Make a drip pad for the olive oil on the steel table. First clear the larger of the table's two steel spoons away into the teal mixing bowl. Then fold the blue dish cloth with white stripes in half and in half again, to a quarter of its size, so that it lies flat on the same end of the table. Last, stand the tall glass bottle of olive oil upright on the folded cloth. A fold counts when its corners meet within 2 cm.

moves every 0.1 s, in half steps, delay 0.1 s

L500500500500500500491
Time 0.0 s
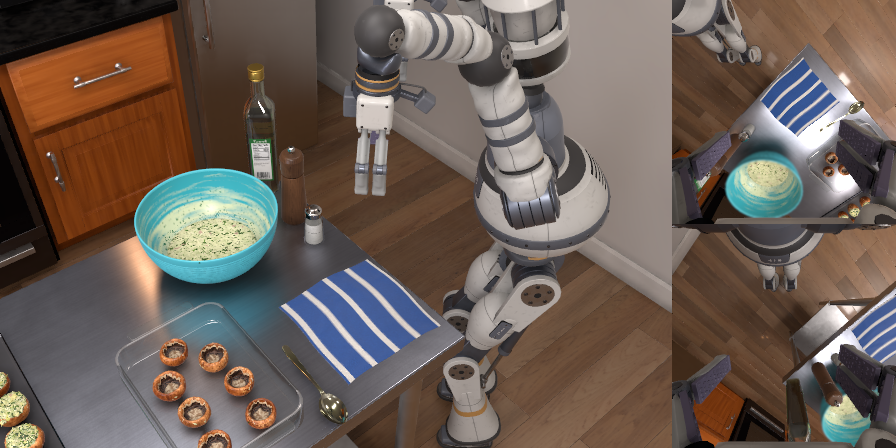C542 R528664553500600500489500401120e566641597 L514664470500600500489500401120e560637508

L497510490502488504500
L490528473505468508481
L485540461509452513500
L483544457509446517473
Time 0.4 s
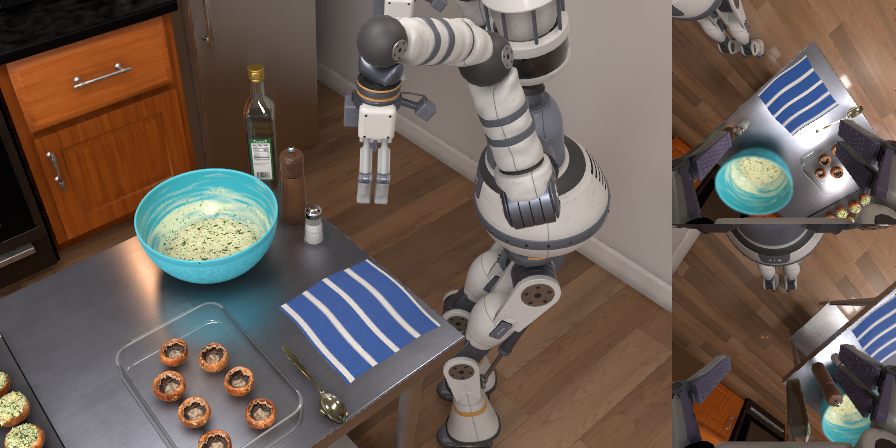C542 R528664553500600500489500401120e566641597 L512667467496600502503502400115e560637508

L485542459509444517500
L487542461509442517493e489506507
L485540463509442517500e479512512
L485538463507442517492e471518518
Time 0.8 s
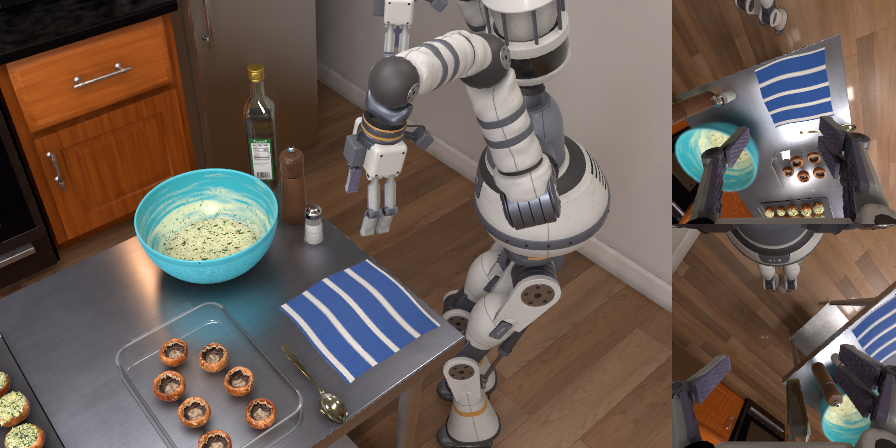C542 R528664553500600500489500401120e566641597 L510676459483598505540511409085e559638507

L485536463507442517500e469518516
L487536463507442517493e471518514
L487534463509442517500e473518512
L487536465509442517493e475518512
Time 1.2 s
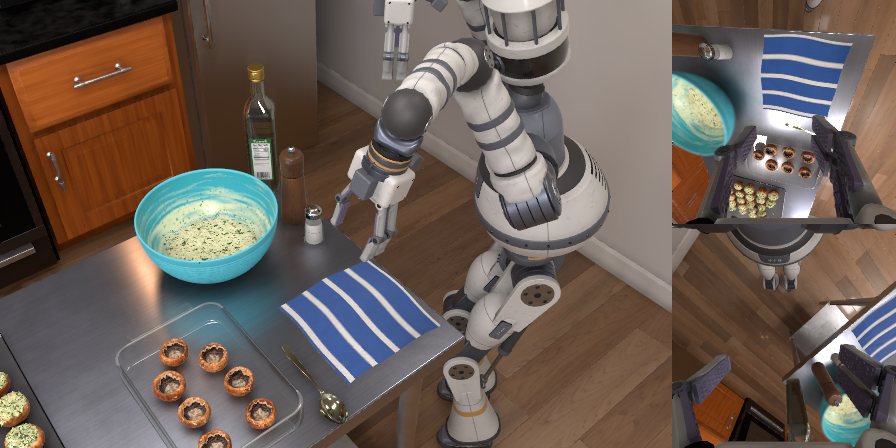C542 R528664553500600500489500401120e566641597 L507683451471596501570522432069e553641510

L487534465509442517500e479516510
L489536465507442517493
L489536465509444517500
L487536465509444517492
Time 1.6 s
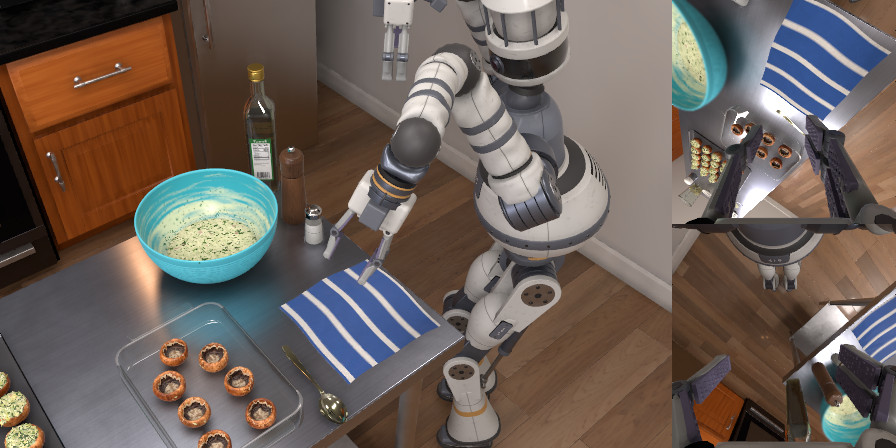C542 R528664553500600500489500401120e566641597 L504691444461592494587535466054e548645512

L487536463509442517500
L487538463509442515492e469526510
L487538461509444515500e467528507
L485542459507442517491e466530501
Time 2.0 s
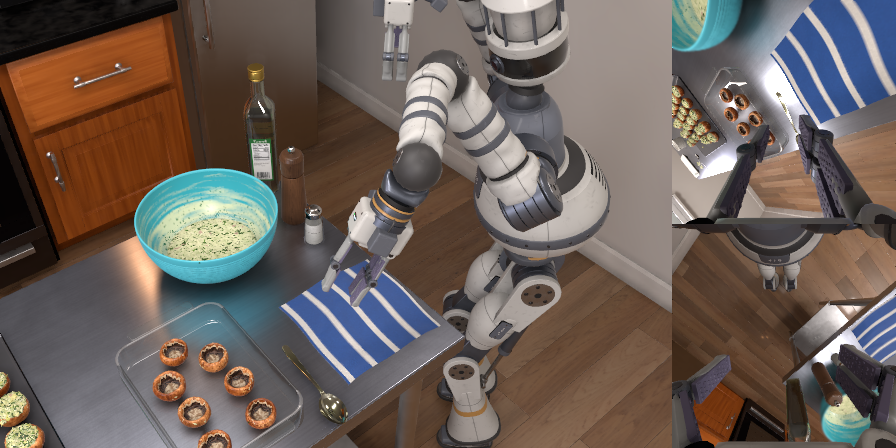C542 R528664553500600500489500401120e566641597 L502697438456588484589545500037e544648512

L483550457507442517500e466532501
L482558454509442517495e460538495
L479566456509452515500
L479572460505462510500
